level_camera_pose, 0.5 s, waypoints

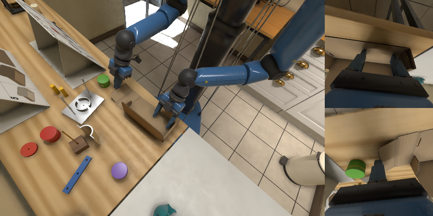R -140 594 441, -22 94 -26, 77 1 -64, 0. L 81 613 284, -33 86 -40, 76 -1 -65, 69. Base. Camera 634, 11 87 49, 99 -13 0
R465648360478594474577501436000 L520653321467586460576499435069 B500500500

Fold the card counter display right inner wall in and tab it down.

R474634352479594473577500436000 L521656321470587460575496434070
